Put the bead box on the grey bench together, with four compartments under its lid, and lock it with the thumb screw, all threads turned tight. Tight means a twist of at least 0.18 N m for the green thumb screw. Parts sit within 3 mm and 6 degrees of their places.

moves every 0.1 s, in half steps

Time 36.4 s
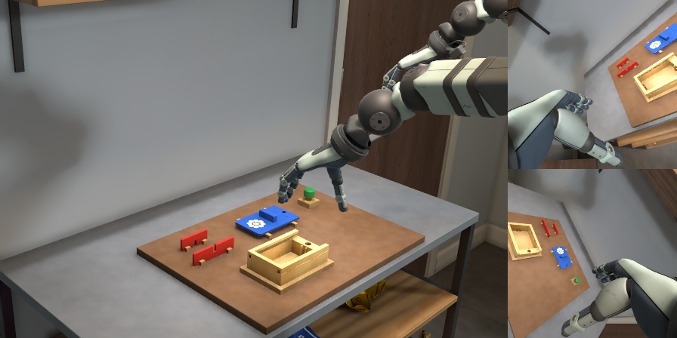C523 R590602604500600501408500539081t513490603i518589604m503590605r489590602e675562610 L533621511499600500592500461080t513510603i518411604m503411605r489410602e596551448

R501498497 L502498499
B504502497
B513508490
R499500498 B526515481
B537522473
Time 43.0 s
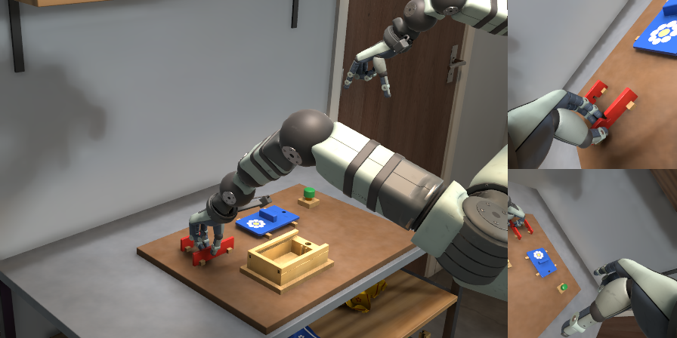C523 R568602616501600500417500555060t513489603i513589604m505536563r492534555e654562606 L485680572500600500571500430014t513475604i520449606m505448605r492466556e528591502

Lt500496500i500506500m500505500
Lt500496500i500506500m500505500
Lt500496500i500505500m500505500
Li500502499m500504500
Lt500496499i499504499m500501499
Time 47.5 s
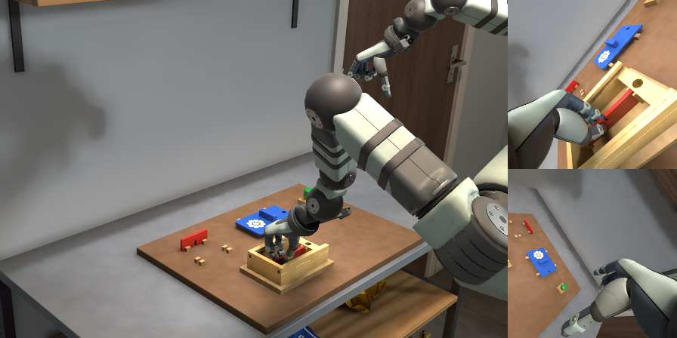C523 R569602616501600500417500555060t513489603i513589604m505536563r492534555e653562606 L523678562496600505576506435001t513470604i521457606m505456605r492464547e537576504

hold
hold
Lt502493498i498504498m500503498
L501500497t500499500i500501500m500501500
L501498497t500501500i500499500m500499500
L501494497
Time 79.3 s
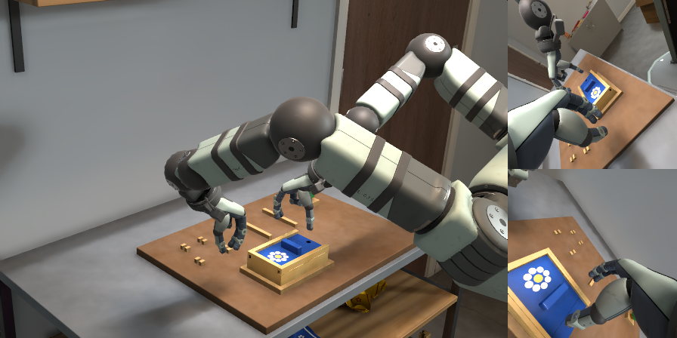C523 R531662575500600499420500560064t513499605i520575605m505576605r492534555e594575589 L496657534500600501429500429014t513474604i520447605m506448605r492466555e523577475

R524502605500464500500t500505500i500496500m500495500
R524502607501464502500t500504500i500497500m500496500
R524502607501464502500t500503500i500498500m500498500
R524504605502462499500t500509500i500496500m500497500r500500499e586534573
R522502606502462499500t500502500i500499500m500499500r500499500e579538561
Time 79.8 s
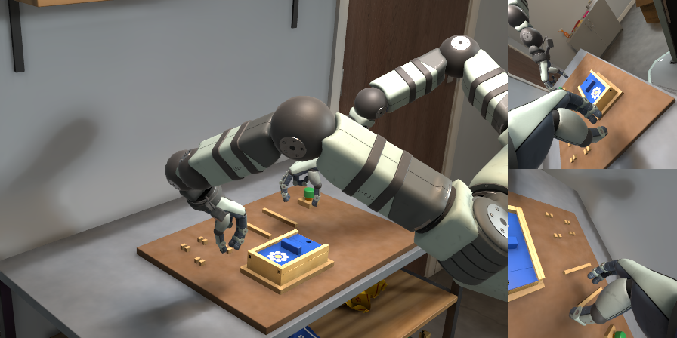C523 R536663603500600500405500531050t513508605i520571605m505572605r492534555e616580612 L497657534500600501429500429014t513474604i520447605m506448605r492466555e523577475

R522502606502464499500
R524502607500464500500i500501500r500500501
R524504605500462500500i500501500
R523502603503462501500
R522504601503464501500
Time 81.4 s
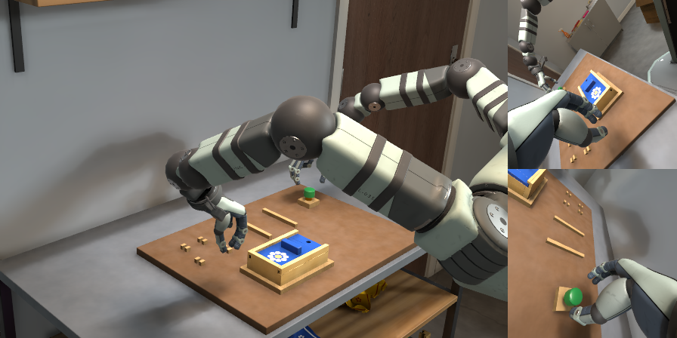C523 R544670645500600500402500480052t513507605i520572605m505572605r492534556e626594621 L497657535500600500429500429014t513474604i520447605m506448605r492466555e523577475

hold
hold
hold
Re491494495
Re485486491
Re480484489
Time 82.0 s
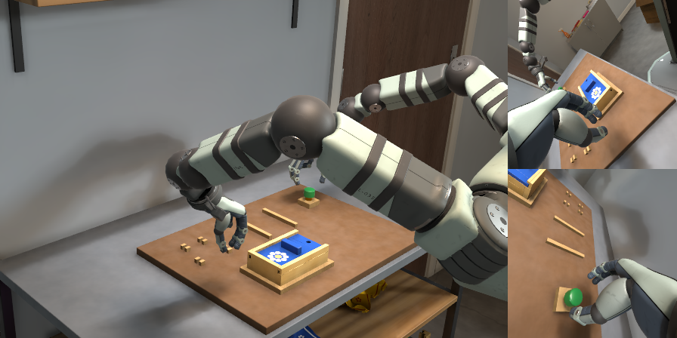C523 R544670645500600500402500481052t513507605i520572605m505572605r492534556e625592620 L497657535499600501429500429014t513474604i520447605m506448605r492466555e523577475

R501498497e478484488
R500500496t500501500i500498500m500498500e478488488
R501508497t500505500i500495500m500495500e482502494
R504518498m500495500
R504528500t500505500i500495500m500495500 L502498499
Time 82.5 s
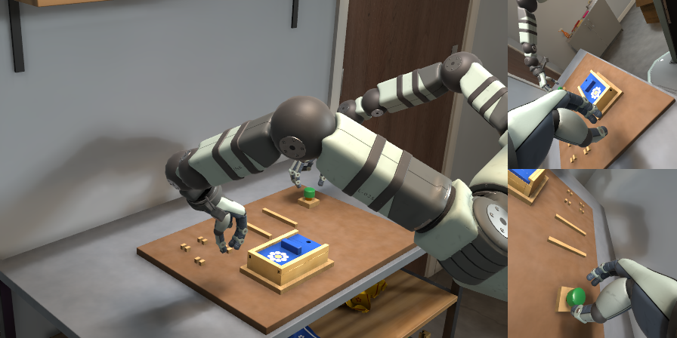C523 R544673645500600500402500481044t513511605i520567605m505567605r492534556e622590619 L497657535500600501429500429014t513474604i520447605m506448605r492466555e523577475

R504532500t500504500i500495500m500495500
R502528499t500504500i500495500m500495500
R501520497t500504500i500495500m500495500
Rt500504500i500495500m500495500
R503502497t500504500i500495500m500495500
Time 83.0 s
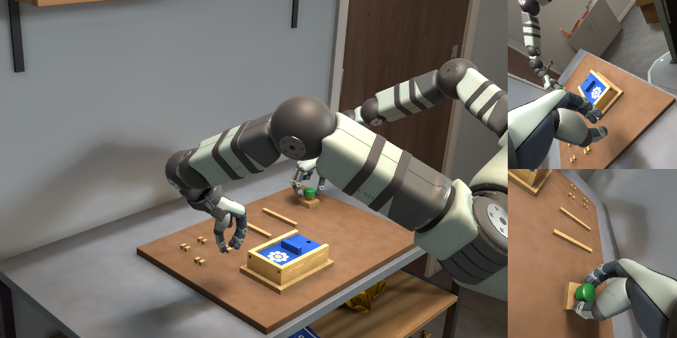C523 R544679645500600500402500481030t513516605i520560605m505559605r492534556e621594619 L496657535500600500429500429014t513474604i520447605m506448605r492466555e523577475

Rt500505500i500495500m500495500
Rt499505500i500495500m500495500
Rt499502500i500495500m500497500
Ri500498500m500499500
Rt501508498i500498499m500497498r500500499
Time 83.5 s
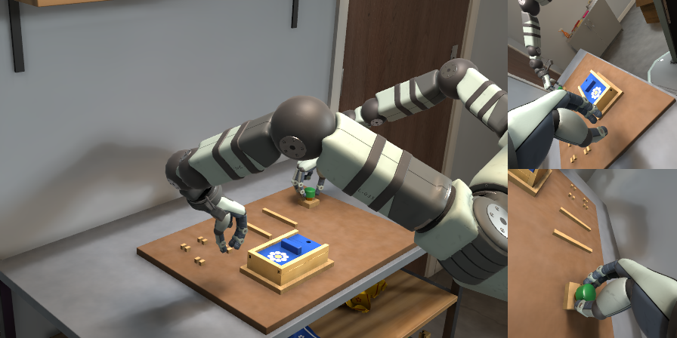C523 R544679645500600500402500481024t512518605i520555606m505556606r492534556e621594619 L497657535500600501429500429014t513474604i520447605m506448605r492466555e523577475

R502496499t502514497i499496499m500494498r500500497
R501480497500494500500t502517496i499494498m500492497
R501458497500484500500t501515496i499493498r500500497
R501434491500466500500t501515496i499492498m500491497
R501422480500450500500r500500498
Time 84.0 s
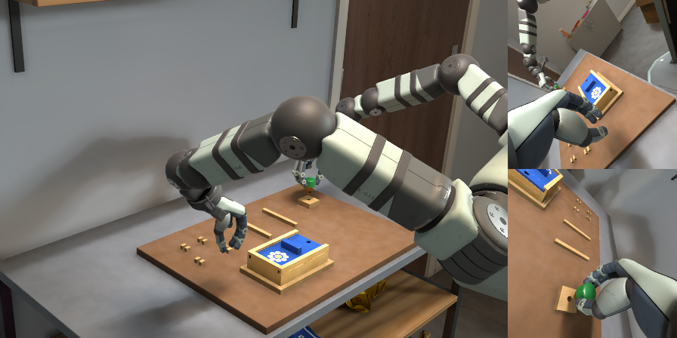C523 R544671645500600500405500469022t513521604i520555605m506556606r492534552e621591619 L497657535500600500429500429014t513474604i520447605m506448605r492466555e523577475

R499434455502430499500m499491497r500500498
R496460432502414499500
R494482418500406500500r500500498
R495494409500404500500 L503500501
R496498406500402500500r500501498 L513502510501500497500
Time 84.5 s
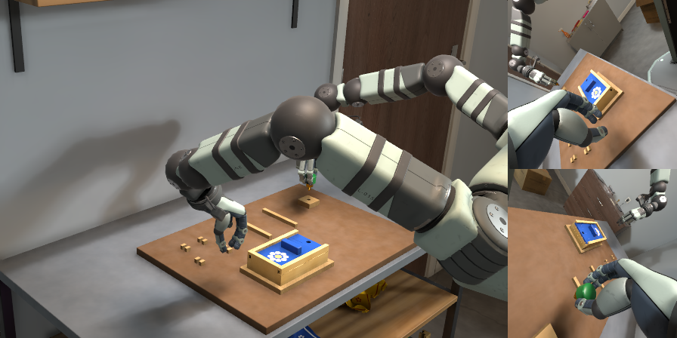C523 R543662629500600501452500412022t513521605i520555606m505555606r492534549e611591614 L497657535500600500429500429014t513474604i520447605m506448605r492466555e523577475

R498498406499402498500 L526504522505500496500
R498498406499402498500 L539508538508500492500
R495500405500402500500 L551510550509500490500
R496500406500402500500r500501499 L556512557509500490500
R496500406500402500500 L557512559511500489500
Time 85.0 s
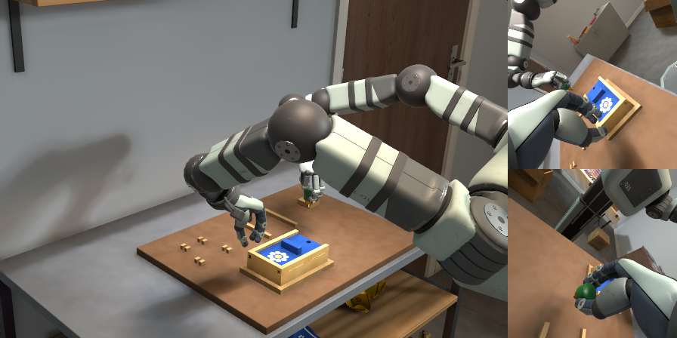C523 R541662602500600500547500411022t513521605i520555606m505555606r492535548e594594602 L508659547507599507430510430014t513474604i520447605m506448605r492466555e523579479

R496498406500404500500 L557512559511500489500
R496498406500404500500e444496417 L553514556511500489500
R499498408502402499500e447496407 L545526546508500492500
R498500410502404499500e456498408 L534538531507498495500
R499510429500416500500 L520544518
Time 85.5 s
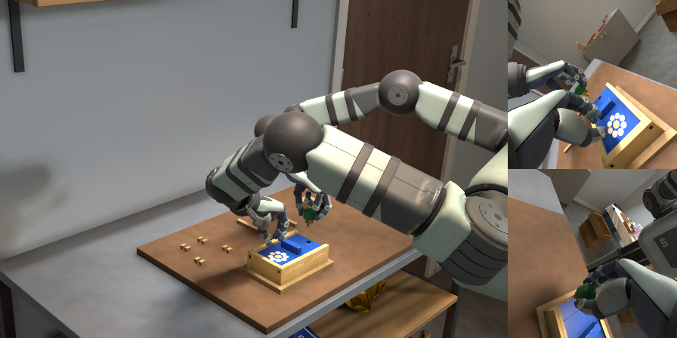C523 R540662579500600500598500479022t513521605i520555606m505555606r492536547e581592580 L519667560514598514431520430014t513474604i520447605m506448605r492466555e521586485

R501518454500430500500 L509542505502500499500
R502522480500448500500 L503532501
R502520495500464500500 L503520501
R504514500500482500500
hold
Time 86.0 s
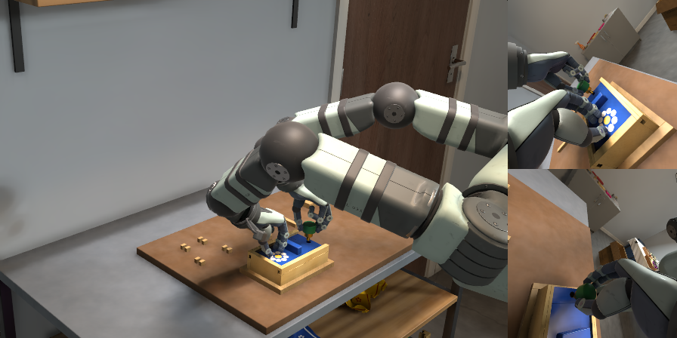C523 R539667575500600500599500514022t513521605i520555606m505555606r492536547e576595568 L519672560514598515431521431013t513474604i520447605m506448605r492466555e520591487

hold
R503498503
hold
hold
R505500502
R506500504
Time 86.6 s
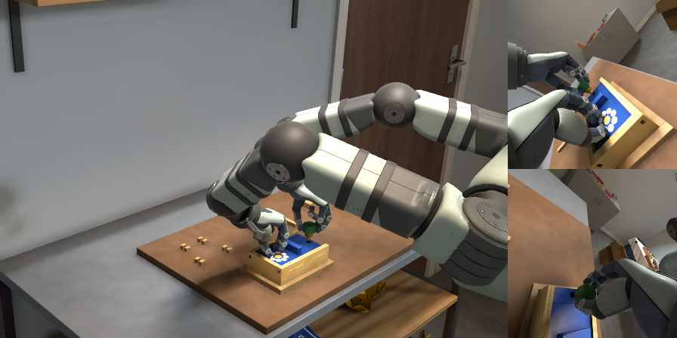C523 R539667575500600500599500514022t513521605i520555606m505555606r492536547e576595568 L519672560514598515431520431013t513474604i520447605m506448605r492466555e520591487

R506500504
hold
Lt499501501
hold
hold
R503504503499500498500
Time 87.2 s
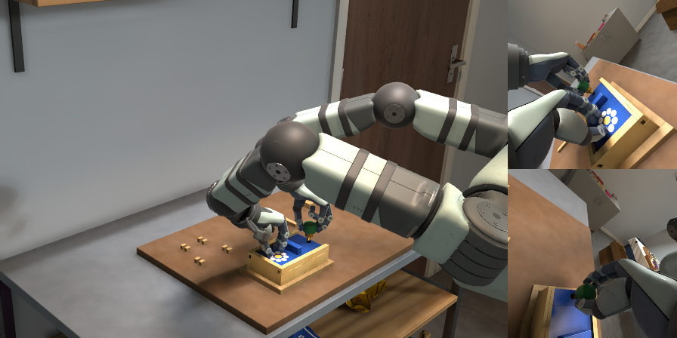C523 R540667576500600500599500514022t513521605i520555606m505555606r492536547e576595568 L519672560514598515431520431013t513474605i520447605m506448605r492466555e520591487

R504508505500500496500
R504512505500500496500
R503512501 Lt498502500
R502510499
R504508500
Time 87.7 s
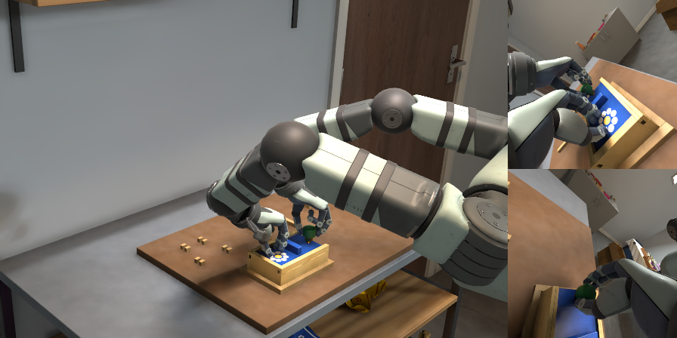C523 R540670576503600500599497514022t513521605i520554606m505555606r492536547e576599569 L519672560514598515431520431013t513474605i520447605m506448605r492466555e520591487

R504506500 Lt498502500
R504498500 L503498501
hold
Lt499501500
hold
hold
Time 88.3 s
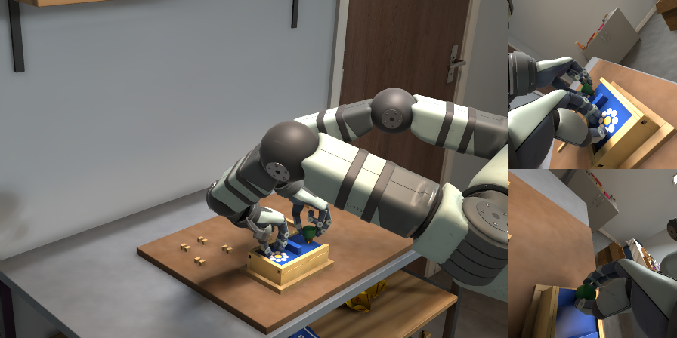C523 R540670576503600500599497514022t513520605i520554606m505555606r492536547e576599569 L519672560515598514431521431014t511475605i520447605m506448605r492466555e520591487

hold
R503500501499516503500 L504502498t501500500
R503498501500536504500t501516496i498491497 L504504498
R503498501500568504500
R503500501500596504500
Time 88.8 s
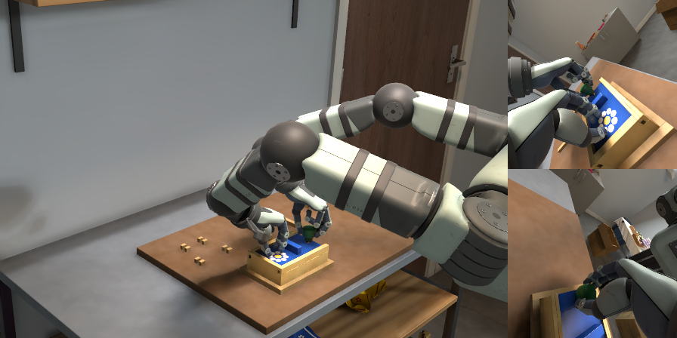C523 R540670576500600500598500479022t512521605i520554605m505555606r492536547e577597574 L519672560514598515431521431014t511474604i520447605m506448605r492466555e520591487

R502498504499612503500
R501498502500614500500 Lt502500500
R501498502500614500500
R501498502500614500500
R501498502499614503500
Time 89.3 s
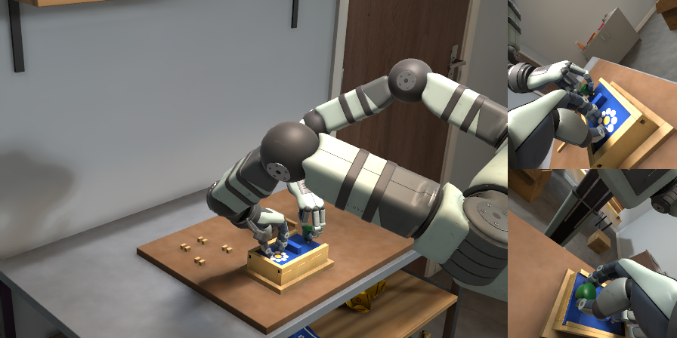C523 R540670576501600500543500410022t512521604i520555605m505556606r492536547e587588589 L519672560514598515431520431013t512473604i520447605m506448605r492466555e520591487

R502498504499616503500
R502498504501616502500
R502498504500616500500 Lt501502501
R502498504500614500500
R502498504501614502500
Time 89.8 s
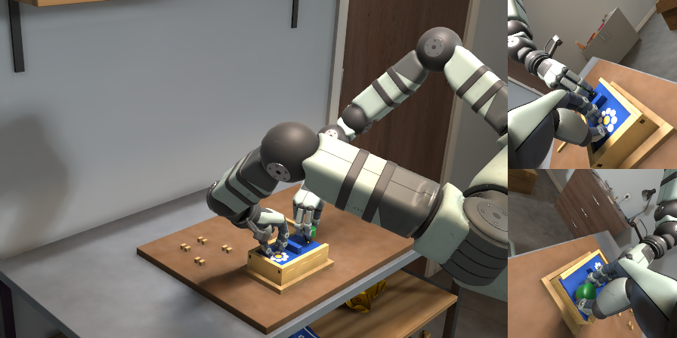C523 R540670576501600500445500416022t512521604i520555605m505556606r492536547e601573595 L519672560514598515431521431013t513473604i520447605m506448605r492466555e520591487

R502498504501616502500e532460493
R502498504500616500500
R503498503500610500500
R503498503500606500500
R503500501500606500500e467488436
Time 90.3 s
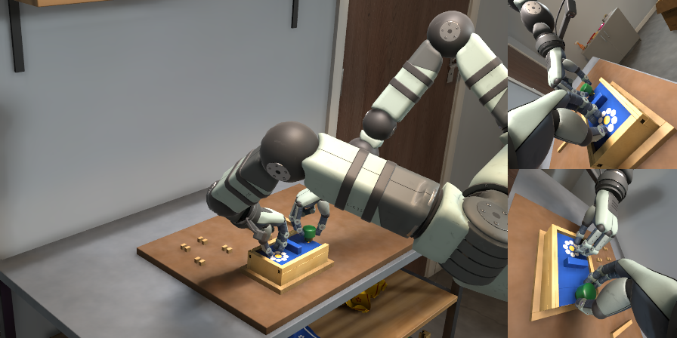C523 R539670576501600499400501510022t513521605i520555605m505556606r492536547e603563586 L519672560514598515431521431012t513473604i520447605m506448605r492466555e520591487

R503500501500606500500e459506441 Lt501503501
R504498500500600500500
R504498500502592499500 Lt500504501
R504498500502568499500 Lt500504500
hold
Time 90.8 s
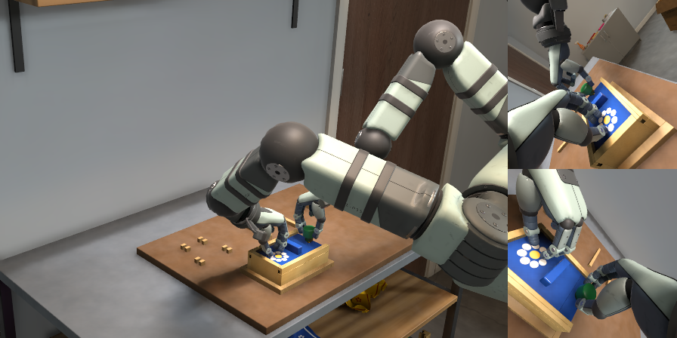C523 R539670576500600500434500575022t512521605i520555605m505556606r492536547e593565569 L519672560514598515431521431013t513473604i520447605m506448605r492466555e520591487

R504498500501508502500
Rt503516496m500490496 Lt499504501
R504498500500500500500 Lt499504501
Rt502515496m500491496
R504498500500498500500t501507499i499496499m500496499
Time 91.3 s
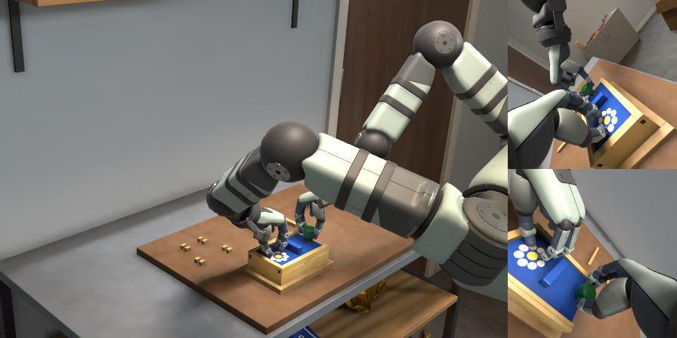C523 R540670576500600500435500576022t513521605i520555605m505556606r492536547e592565567 L519672560514598515431521431014t513474604i520447605m506448605r492466555e520591487

R504498500500494500500t499500500i500501500m500500501
R504498500500478500500t499500500m500501500
R504500500500456500500t499499500e520496548 Lt498503501
R503500501500432500500i500500499m500501500
R503500503500416500500t500498500i500501500m500501500
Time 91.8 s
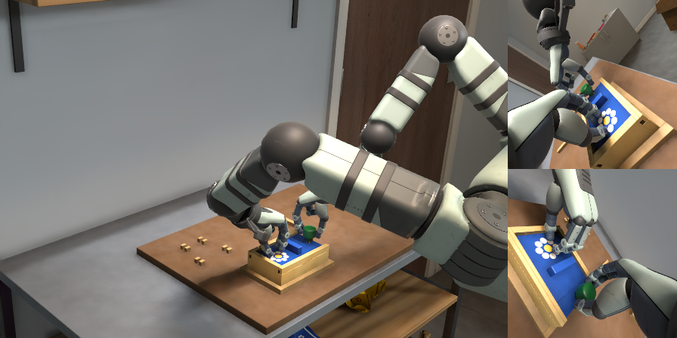C523 R540670576500600500412500547026t513519605i520558605m505558606r492536547e596564576 L519672560514598515431521431013t513474604i520447605m506448605r492466555e520591487

R503500503500406500500t500496500i500505500m500505500r500500501 Lt499504501
R503500503502400499500t500497500m500504499r500499504
R502498504502398499500t500499499r500498505
R501498502500394500500r500498505
R500498500501392502500t500501500i500499500r500499504
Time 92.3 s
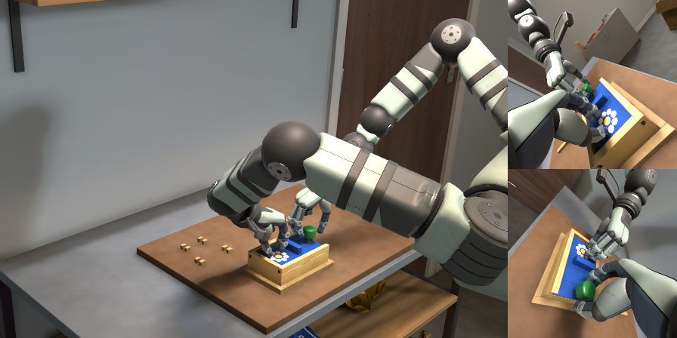C523 R540670576501600500405501469033t513517604i520562606m505562605r492534552e608568597 L519672560514598515431520431014t513475605i520447605m506448605r492466555e520591487

R500498500501392502500m501499500r500500503 Lt499503500
R500500500500394500500
R501500497500394500500 Lt499502500
R501500497500392500500
R501498497500392500500
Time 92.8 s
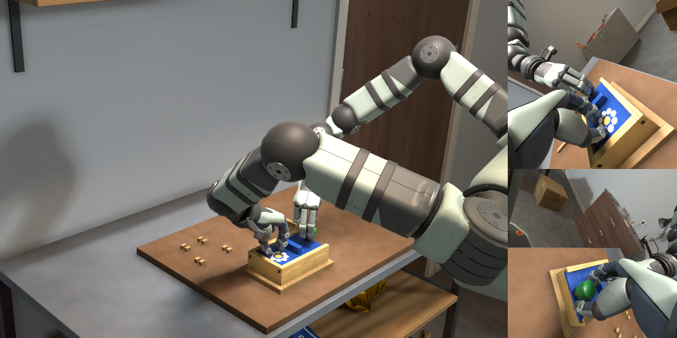C523 R539670577499600500481500402031t513517605i520562606m506561605r492534555e599578598 L519672560514598514431520431014t513474604i520447605m506448605r492466555e520591487

R504500498502394499500
R504500498502394499500 Lt498502501
R503500497502394499500
R503500497502394499500
R504498498502396499500
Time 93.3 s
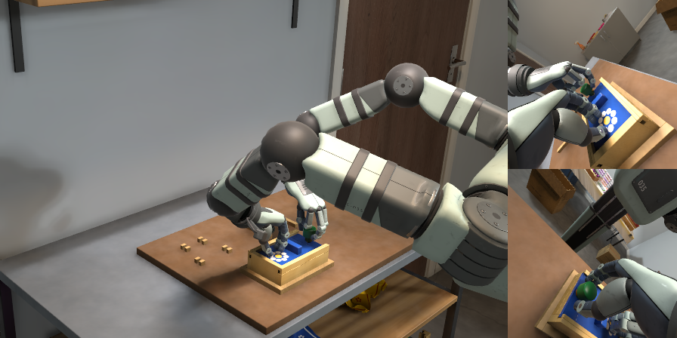C523 R539670576499600500563500422031t513517605i520561606m506561605r492534555e584590586 L519672560514598514431520431013t513474605i520447605m506448605r492466555e520591487

R504498498500394500500e459536437
R502498499500398500500
R501500497502408499500
R504500498502430499500 Lt498503500
R504498500502462499500
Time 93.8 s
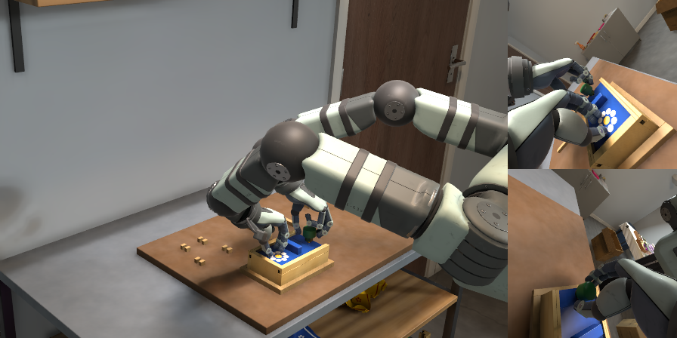C523 R539670576500600500600500495031t513517605i520561606m506561605r492534555e577595570 L519672560514598515431521431013t512473605i520447605m506448605r492466555e520591487

hold
R503500501500500500500
Lt499504501
hold
hold
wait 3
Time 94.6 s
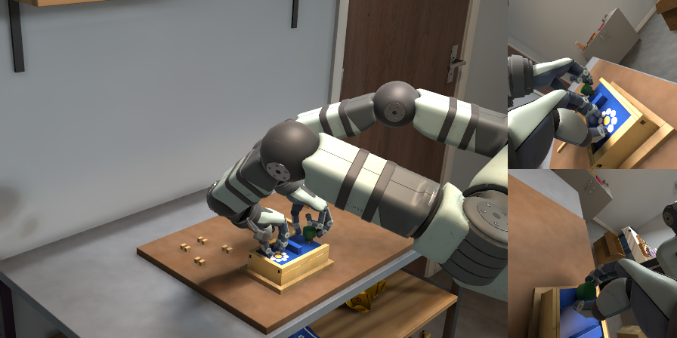C523 R539670576500600500600500500031t513517605i520561606m506561605r492534555e576595569 L519672560514598515431521431014t512474604i520447605m506448605r492466555e520591487

R504498500500504500500t500503500i500496500m500497500
R504498500500508500500t500505500i500494500m500495500
R504498500500514500500t500505500i500494500m500495500
R503498501498526501500t500505500i500499500
R503500501498558501500t500504499i500497499
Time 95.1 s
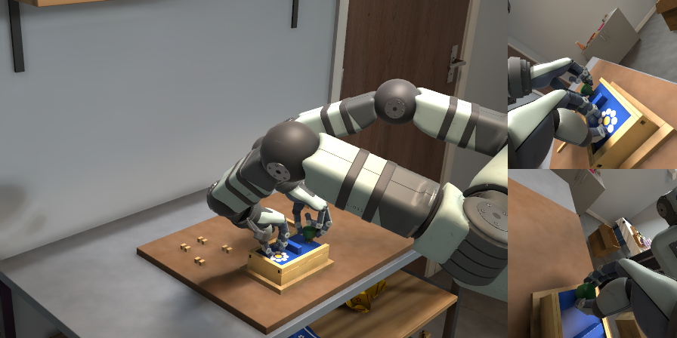C523 R539670576500600500599500484024t512521605i520558606m506558606r492534555e577595572 L519672560514598515431521431014t512474604i520447605m506448605r492466555e520591487

R503500501500592500500t501510497i499494498m499495498r500500499
R503500503500608500500t502515496i499491498m499492497r500500497
R503498503500612500500t503515496m499492497
R505498502498612501500t504515496i498491498m500491497r500500498
R503498503499612503500r500500498
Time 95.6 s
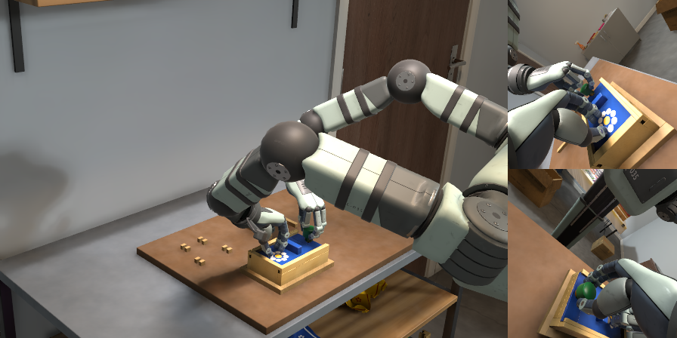C523 R540670576500600500552500414022t511522604i520556606m505557605r492534552e586589588 L519672560514598515431521431014t513474604i520447605m506448605r492466555e520591487

R503498501501612502500t504515496i498491497r500500498
R503498501500612500500r500500498e565454549
R503498501498612501500
R503498503498612501500m500492497r500500498
R503498501500612500500
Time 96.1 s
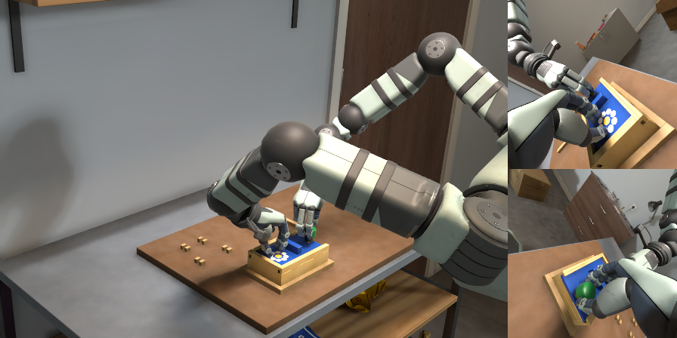C523 R540670576500600499446500416022t512523604i520557605m505557605r492534549e602576600 L519672560514598515431520431014t512474605i520447605m506448605r492466555e520591487

R503498501500612500500
R503498501501612502500r500501499
R502498499501612502500 Lt500504501
R502498499500610500500
R502500499500608500500e463484448
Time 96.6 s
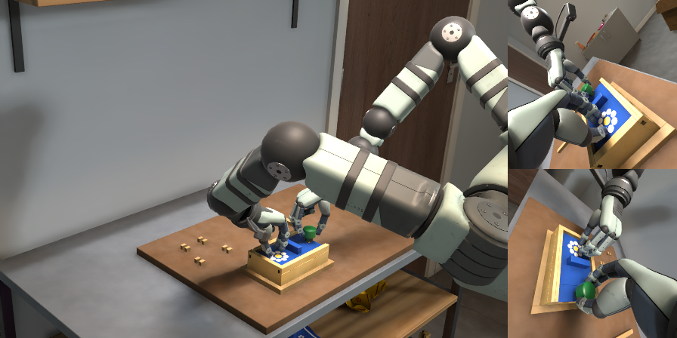C523 R540670576500600500400500499022t513522604i520557605m506557605r492535548e606567595 L519672560514598515431520431014t513474605i520447605m506448605r492466555e520591487

R502500499500608500500r500501499e454510461
R502498499500608500500e439522452
R502498499500610500500 Lt500503500
R501498497500612500500
R501498497500604500500 L501504497t499503500
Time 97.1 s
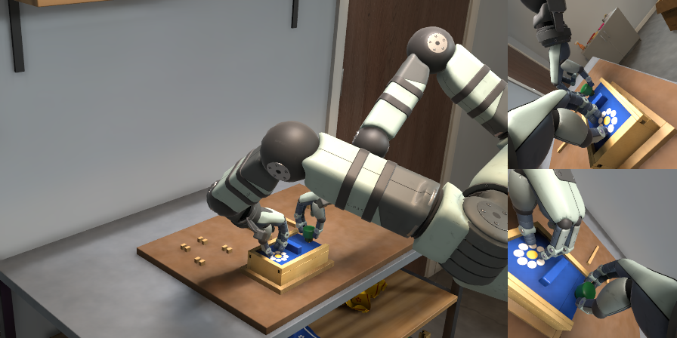C523 R540670576500600500435501576022t513522604i520557605m506557605r492536547e592570578 L519672560514598515431520431014t513474604i520447605m506448606r492466555e520591487

R502498499500592500500
R504500498500560500500
R504500498500528500500
hold
R503498501
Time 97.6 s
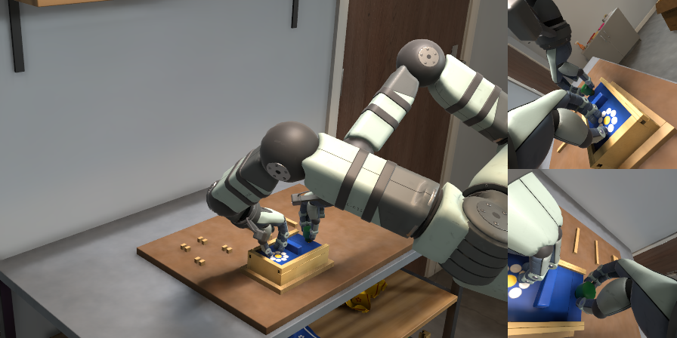C523 R540670576500600500475500597022t513522604i520557605m505557605r492536547e585574568 L519672560514598514431520431014t513474604i520447605m506448605r492466555e520591487

Rt502513496i499491498m500493497
R503498501500496500500t501506499i500496499m500497499
R501498502500490500500t499500500i500501500m500501500
R501498502500474500500t500499500 Lt499503501
R501498502500452500500i499501500m500501500e519488535
R503500501500426500500t500500499i500501500m500501500
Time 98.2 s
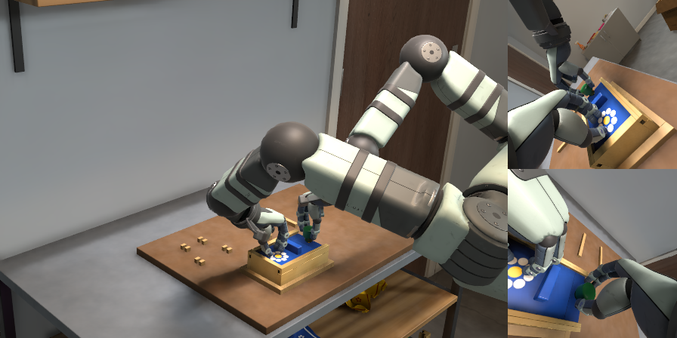C523 R540670576500600500462500593025t513520605i520558605m505558605r492536547e588572572 L519672560514598515431521431013t513474604i520447605m506448605r492466555e520591487

R503500501500406500500t500499500i500503500m500502500
R503498503501398502500t500497500m500503500
R503500503501400502500t500497500e568492591
R503500503500400500500r500499502e563490569
R501498502500398500500r500499504
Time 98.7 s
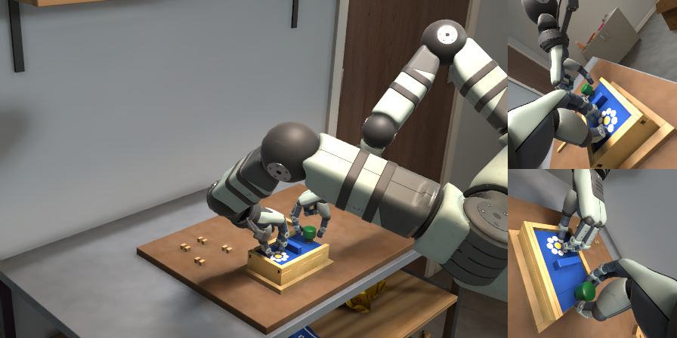C523 R540671576501600500403500526032t513517604i520561605m506562606r492535547e602568591 L519672560514598515431520431014t513474604i520447605m506448605r492466555e520591487

R500496500500396500500r500499504
R501500502500396500500r500499505 Lt499503501
R501500502500394500500r500499504
R503500501500394500500r500500503
R502500499500394500500r500500502
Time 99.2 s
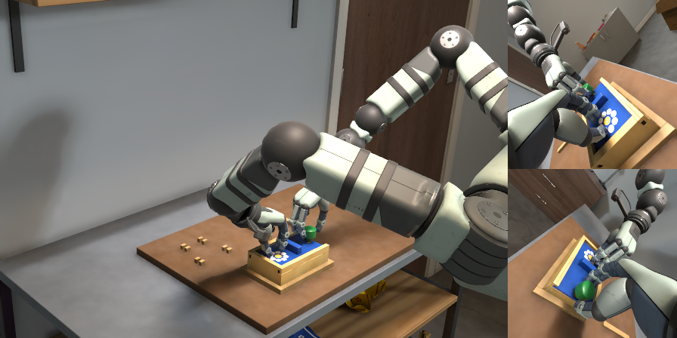C523 R540670576500600500422500438032t513517604i520561605m506562606r492534554e609574603 L519672560514598514431520431014t513475605i520447605m506448605r492466555e520591487

R502500499500394500500
R501500497500394500500
R502500499500394500500 Lt498503501
R504500498500394500500
R503500497502394499500
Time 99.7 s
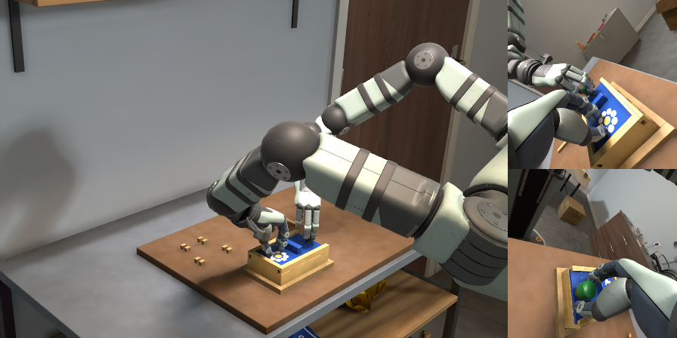C523 R540670577499600500506500400032t513517604i520561605m506562606r492534555e595583596 L519672560514598514431520431014t513474605i520447605m506448605r492466555e520591487

R503500497502394499500
R501498497502394499500 Lt498503500
R502498499500396500500
R504500498500396500500
R504500498502402499500
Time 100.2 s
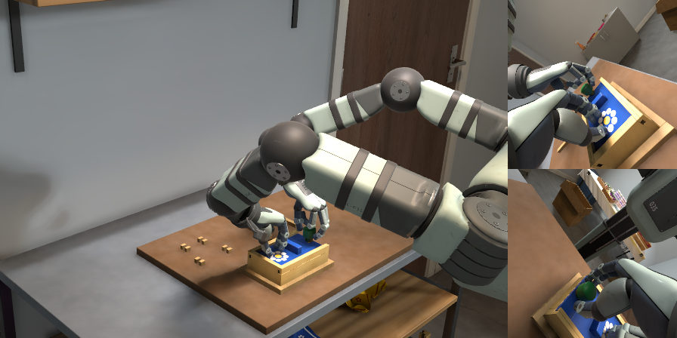C523 R539670576499600499579500439032t513517604i520561605m506562606r492534555e581592580 L519672560514598514431520431013t513474605i520447605m506448605r492466555e520591487

R503498497502412499500
R504498498502440499500
R503498501500472500500
hold
hold
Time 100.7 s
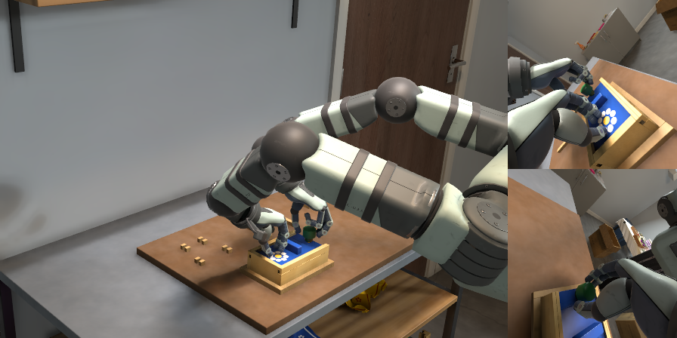C523 R539670576500600500599500490032t513517604i520561605m506562606r492534555e577593571 L519672560514598515431521431013t512473605i520447605m506448605r492466555e520591487

Ri500499500m500499500 Lt499504500
R504500498500504500500t500504500i500496500m500495500
R504502498500508500500t500505500i500495500m500494500
R504502500500514500500i500494500m500494500
R505500502500526500500t500504500i500499500m500500499
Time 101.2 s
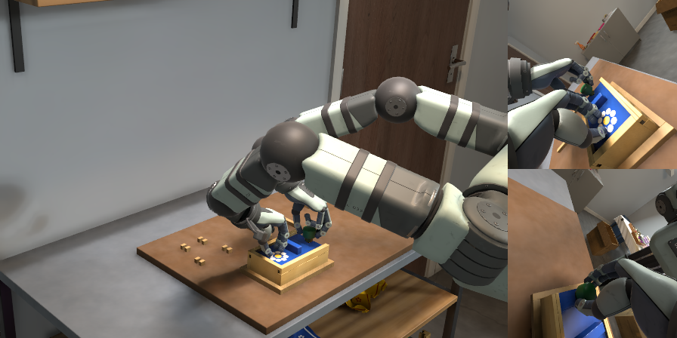C523 R539670576500600500599500484025t513520604i520557606m506558606r492534555e577594572 L519672560514598515431521431014t512474604i520447605m506448605r492466555e520591487

R503500503500558500500i499498499m500497498
R503500501500590500500t501509498i499496499m500494498r500500498
R503500503500606500500t502514496i499492498m499491497
R503498503499610503500t502515496r500500497 Lt499504502
R503498501499610503500t502515496i499492498m499490497
